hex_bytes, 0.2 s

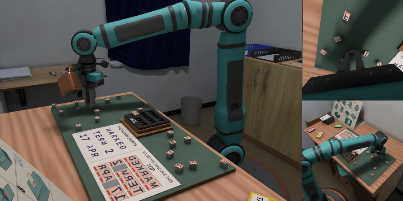R -231 356 905, 0 100 0, 90 0 -44, 15. Camera 404, 0 36 93, 100 0 0

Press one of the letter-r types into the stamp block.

7C396E7097FE80066FFF1
